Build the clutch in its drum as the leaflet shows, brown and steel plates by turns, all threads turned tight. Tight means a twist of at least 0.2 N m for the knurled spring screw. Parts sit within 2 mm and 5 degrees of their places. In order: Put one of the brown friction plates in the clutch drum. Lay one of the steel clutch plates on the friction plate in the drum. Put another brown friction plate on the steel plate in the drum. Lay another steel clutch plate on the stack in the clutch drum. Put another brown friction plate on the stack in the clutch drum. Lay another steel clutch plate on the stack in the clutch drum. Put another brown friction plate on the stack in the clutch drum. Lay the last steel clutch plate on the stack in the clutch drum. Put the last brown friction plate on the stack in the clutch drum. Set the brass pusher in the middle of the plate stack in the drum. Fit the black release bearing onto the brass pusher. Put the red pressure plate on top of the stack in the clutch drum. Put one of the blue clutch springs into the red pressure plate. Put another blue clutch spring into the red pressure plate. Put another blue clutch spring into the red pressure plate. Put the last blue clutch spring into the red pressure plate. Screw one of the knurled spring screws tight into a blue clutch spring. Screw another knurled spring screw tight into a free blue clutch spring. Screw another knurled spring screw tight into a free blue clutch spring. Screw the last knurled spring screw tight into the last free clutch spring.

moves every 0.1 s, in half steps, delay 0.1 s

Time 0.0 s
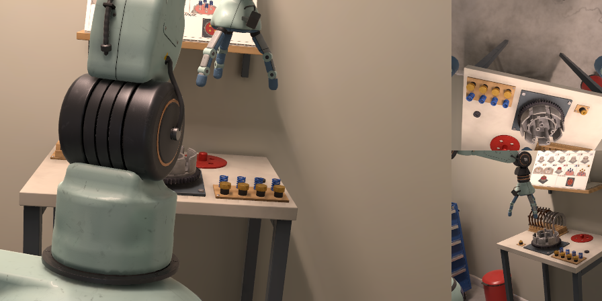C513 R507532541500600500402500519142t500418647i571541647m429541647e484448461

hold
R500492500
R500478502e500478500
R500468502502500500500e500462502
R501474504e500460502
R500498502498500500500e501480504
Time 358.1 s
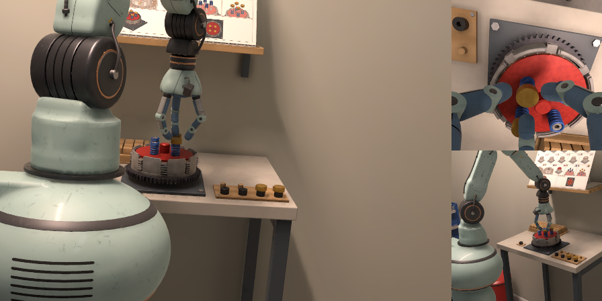C513 R480573594500600499401500515032t500475646i521512646m480512645e456446541

R500512500500382500500t500499501i501500501m499500501
R498514501501380502500t500503500i496497499m505497499
R498512501501408502500t500497501i504502502m496502502
R500506500500456500500t500497501
Rt500497501i505503502m495504502
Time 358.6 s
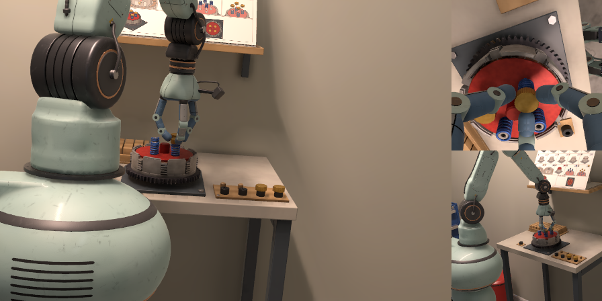C513 R480576594499600499437499422025t500478645i518510645m483510645e457447543

Rm498502501
Ri501501500
Rt500511500i490495500m509494500
Rt500504499i493496498m506496498
Rt500503500i497498500m504498500
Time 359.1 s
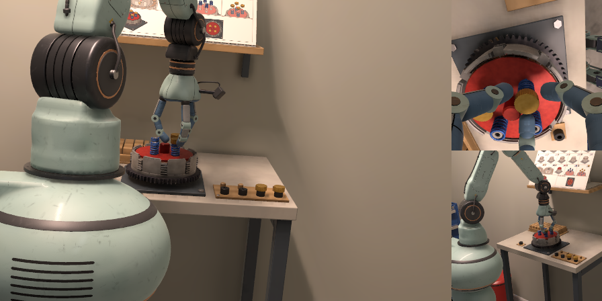C513 R480576594500600499441499419034t500476646i522512647m479513647e457447544

Rt500503499i496497498m505497498
Rt500512496i487492494m514492494
Rt500518491i478488487m522487487
R502500499500516500500t500520490i476486485m524486484
R500500500500544500500t500519490
R500498500500574500500
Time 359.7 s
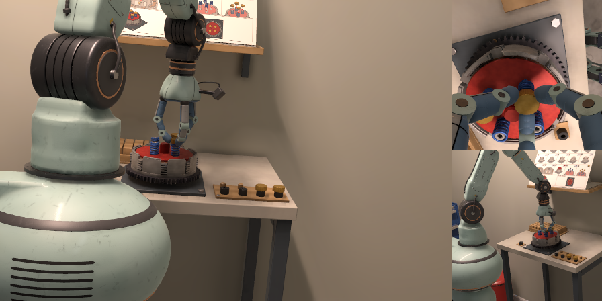C513 R480576594500600499434499425020t500483646i516509646m484509646e457447544

R502498499500598500500i477488485
R502498499500612500500t500516492i478489487m520486487
R500498500499614498500t500518490i476488485m522485485
R500498500499616498500
R500498500500616500500
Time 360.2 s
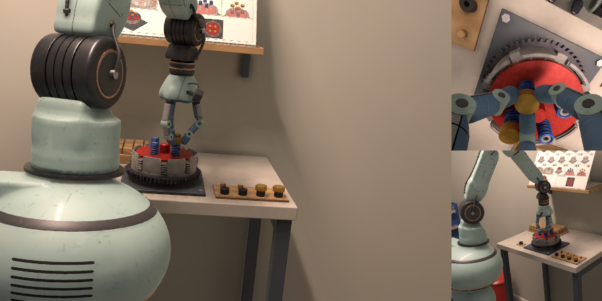C513 R480576594500600499401500511020t500483646i516508646m485510646e457447544

R502498499500616500500t500518491
R502498499500616500500
R500498500500614500500
R500498500500612500500
R500498500500602500500i476489485m521484485
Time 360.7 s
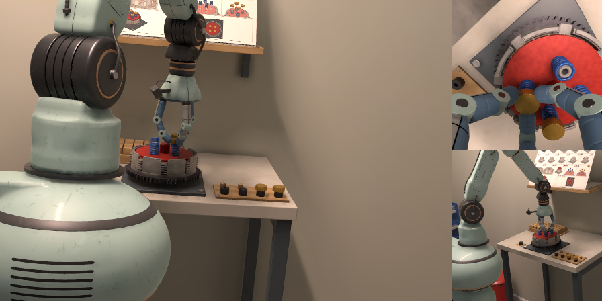C513 R480576594500600500463500593020t500483646i516508646m485510646e457447544

R500498500500592500500
R502498499500582500500
R502498499500572500500
R500498500500566500500
R500498500500564500500
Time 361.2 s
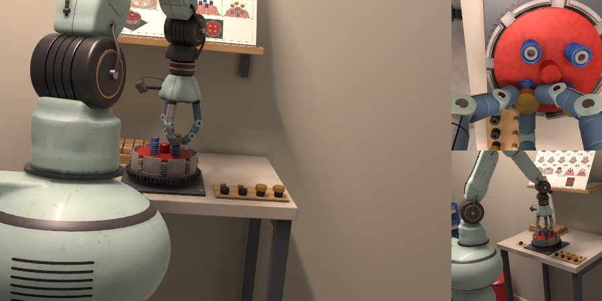C513 R480576594500600500539500592020t500482646i516508646m485509646e457447544

R502498499500558500500t500516492i479491488m518486488
R502498499500556500500
R500498500499554498500i477491487m518485487
R500498500499548498500t500519490i475490485m520483486
R500498500500544500500
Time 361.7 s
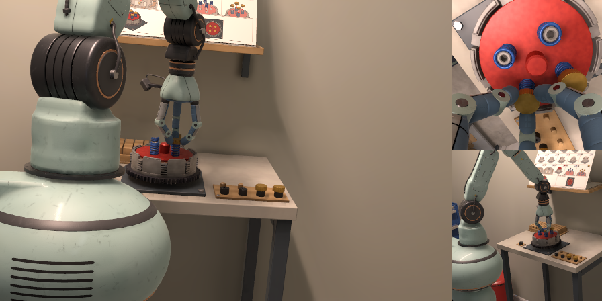C513 R480576594500600500580500560020t500482646i516508646m485510646e457447543

R502498499500542500500
R502498499500542500500
R500498500500542500500i474492485m518482486
R500498500500536500500
R500498500500524500500i473494485m517481486
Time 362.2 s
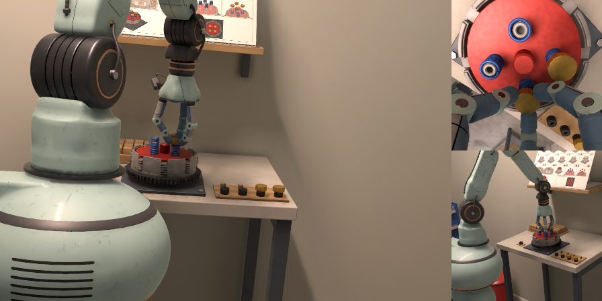C513 R480576594500600500597500525019t500482646i517506646m487510646e457447544

R500498500500518500500
R500498500500516500500
R500498500500514500500i472495485m516479486
R500498500500514500500
R500498500500516500500
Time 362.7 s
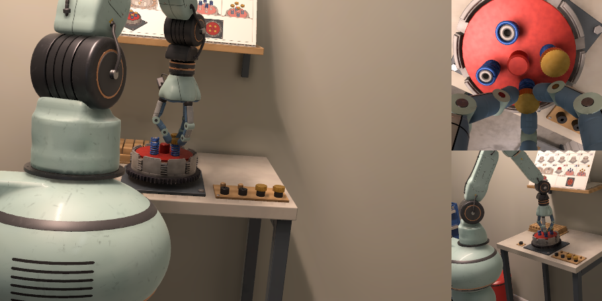C513 R480576594500600500600500510019t500483646i517506646m487511646e457447544

R500498500500516500500t501519490i472496485m516478486
R500498500500514500500
R500500500500496500500t501519490i471497485m515477486
hold
hold
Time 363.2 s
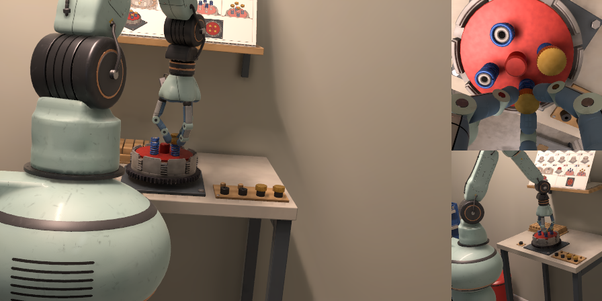C513 R480576594500600500600500505019t500483646i517507646m486510646e457447544

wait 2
R500494500t501512494i481495491m513486491
R500488500t500503499i495499499m503496499
R500482500t500498500i501501500m499501500
R500476500t500497500i503502500m497502500
R499478498t500493500i506503499m494504499
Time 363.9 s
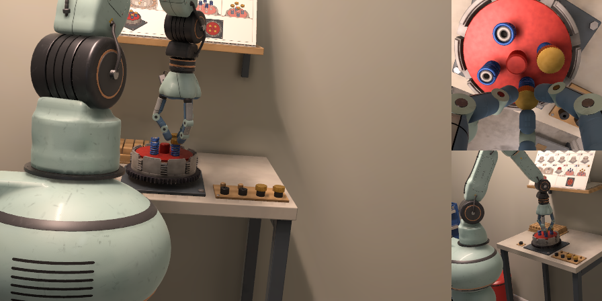C513 R480574594500600500600500505021t500481646i517508647m484510647e457447542

R500482500i506504500m494503500
R501488502m495502500
Ri501503500
hold
Ri500501500
R500500500500498500500m500499500
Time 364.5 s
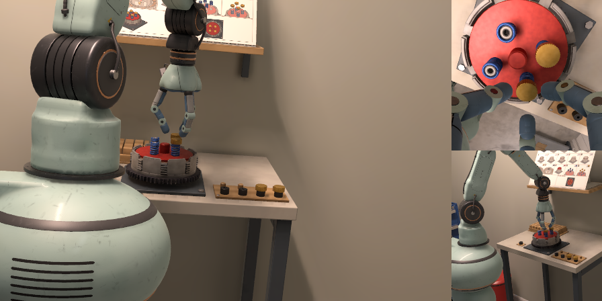C513 R480570594500600500600500505035t500475646i522513646m478514646e456445540

R510500498500486500500
R524498494500470500500
R543502490500444500500
R561508489500420500500
R571516488500406500500
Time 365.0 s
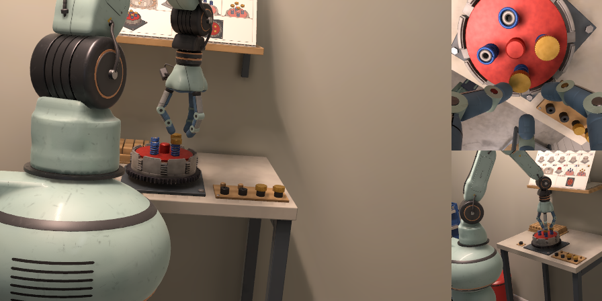C513 R484570593500600500596501528035t500475646i522513646m478513646e458446540

R575524487500400500500
R573532487500396500500
R571534488499398498500
R572536490501396497500
R574536489502394499500
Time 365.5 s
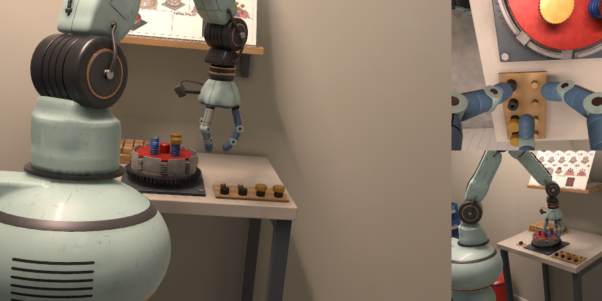C513 R504577590499600499536501593035t500475646i522513646m478513646e469450545

R573536487500396500500
R574536489499396498500
R568536490501400497500
R563536490501404497500
R547526492499428498500
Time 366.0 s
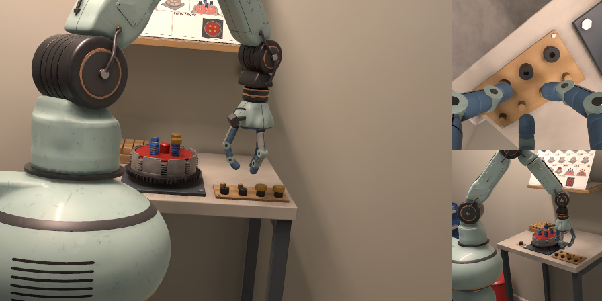C513 R524587587499600500444500583035t500475646i522513646m478513646e483459549

R531516495500454500500
R514508498502478499500
hold
hold
hold
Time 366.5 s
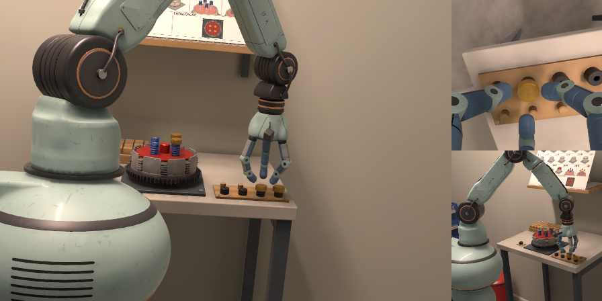C513 R531591586500600500417500555035t500475646i522513646m478513646e488463550

R497512499
R495522498
R497524499
R500522500
R500512500
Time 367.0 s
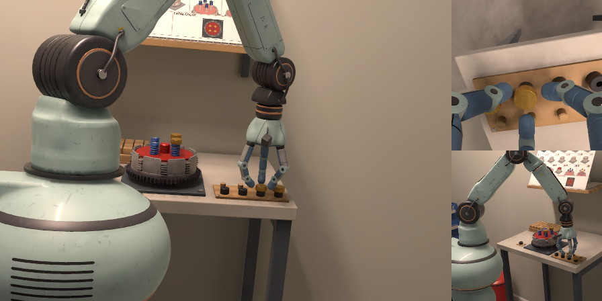C513 R531595585500600500417500555035t500474646i522513646m478513646e489465551

hold
R500500500
Rt500511500i490495500m510494500
hold
Rt500503500i498499500m502499500
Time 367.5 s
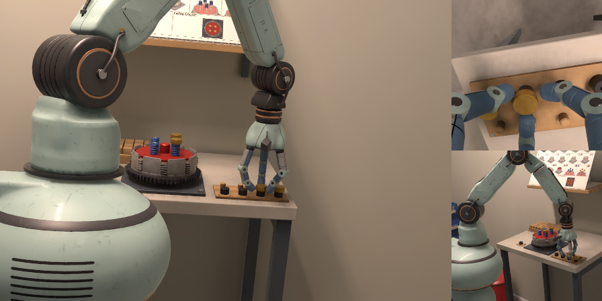C513 R531597585500600500417500555031t500477647i521512647m480512647e490465552

Rt500502498i497498498m505497497
Rt500506496i493495495m509494494
Rt500505497i494496496m507496496
Rt500505498i494497497m507496497
Rt500506497i493497497m507495496
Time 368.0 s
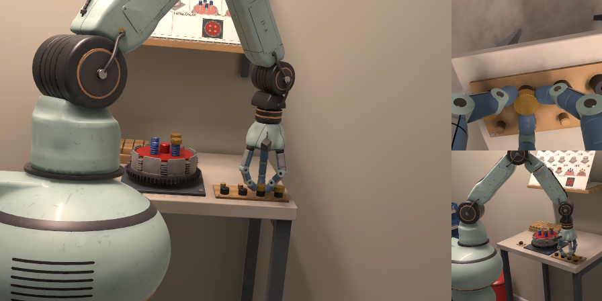C513 R531597585500600500417500555021t500481646i516509645m484509646e490465552

hold
Ri494497497
hold
R500496500
R500490500
R495480502500496500500
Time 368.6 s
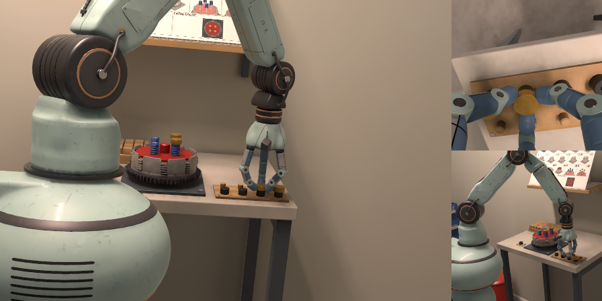C513 R531596585500600500417500555021t500481645i516509645m484509646e490465552

R485468505500488500500
R462456513500472500500
R435450520498452501500
R414448527498438501500
R405448531500430500500t500507497i492495496m509494495
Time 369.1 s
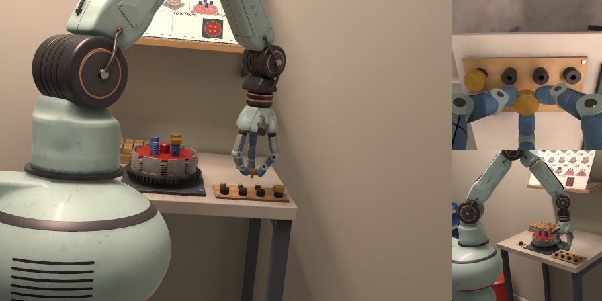C513 R523587588500600500407500537021t500481645i516509645m484509646e482459550

R403448532500426500500t500508497i491495496m510493495
R401448533500424500500t500509496i490494495m511493494
R398452532499424503500
R398458532499426503500i490495495
R394468532499426503500
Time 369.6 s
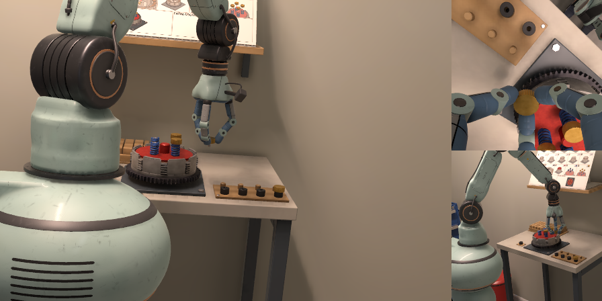C513 R496573597501600500405501468020t500482645i515509645m484509645e463449545

R390482533501424502500
R399498529501430502500
R418514523499442503500
R446518517499460503500
R474516509501480502500
